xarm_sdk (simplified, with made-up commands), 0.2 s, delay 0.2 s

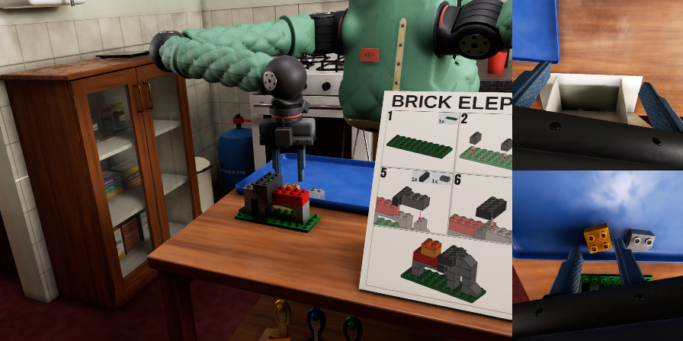R 719 26 54, 0 0 -100, -37 93 0, 39. L 581 468 318, 0 0 -100, 0 100 0, 110. Camera 1479 537 400, -74 -58 -34, -60 80 -7
right.set_servo_cartesian([718.7, 26.1, 54.1, 179.9, 0.1, -158.0])
right.set_gripper_position(304)
left.set_servo_cartesian([580.9, 468.1, 317.6, -179.9, -0.2, -180.0])
left.set_gripper_position(850)

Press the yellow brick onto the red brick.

right.set_servo_cartesian([716.6, 26.0, 47.9, 179.9, 0.0, -157.5])
left.set_servo_cartesian([580.7, 468.1, 318.8, -179.9, -0.2, -180.0])
